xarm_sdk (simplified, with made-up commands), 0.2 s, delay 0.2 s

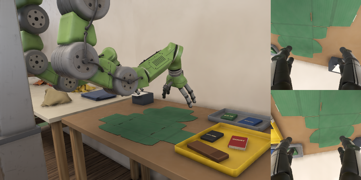R 590 -164 148, 41 19 -89, -4 98 19, 126, tips 18 -74 147, 18 74 147, -18 74 147, -18 -74 147. L 590 165 148, 41 -19 -89, 4 98 -19, 126, tips 18 74 147, 18 -74 147, -18 -74 147, -18 74 147. Base. Camera -270 -733 406, 69 70 -20, 70 -71 -7
right.set_servo_cartesian([589.8, -164.0, 148.0, 168.0, 24.2, 177.2])
right.set_gripper_position(850)
right.move_thumb(18.4, -73.9, 146.6)
right.move_index(18.4, 73.9, 146.6)
right.move_middle(-18.4, 73.8, 146.7)
right.move_ring(-18.4, -73.8, 146.7)
left.set_servo_cartesian([589.5, 164.8, 148.0, -167.9, 24.1, -177.2])
left.set_gripper_position(850)
left.move_thumb(18.4, 74.0, 146.6)
left.move_index(18.4, -74.1, 146.5)
left.move_middle(-18.4, -74.1, 146.5)
left.move_ring(-18.4, 74.1, 146.5)
base.move(0.0, 0.0, 0.0)

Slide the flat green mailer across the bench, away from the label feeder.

right.set_servo_cartesian([587.9, -162.7, 77.2, 168.0, 24.2, 177.2])
right.move_thumb(18.4, -73.8, 146.7)
right.move_index(18.4, 73.6, 146.7)
right.move_middle(-18.4, 73.6, 146.7)
right.move_ring(-18.4, -73.6, 146.7)
left.set_servo_cartesian([587.5, 166.1, 76.9, -167.9, 24.1, -177.2])
